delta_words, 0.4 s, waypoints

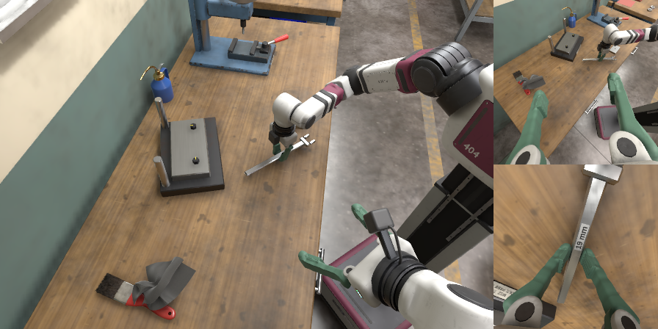R 109 863 693, -1 100 0, 55 1 -83, 19. L 137 487 223, -38 59 72, 77 -23 59, 100. Camera 900, 0 80 60, 100 0 0

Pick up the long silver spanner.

R left 14 up 38 near 16 tipaway 2 ccw 9 tipleft 4 close 19 L right 1 tipaway 0
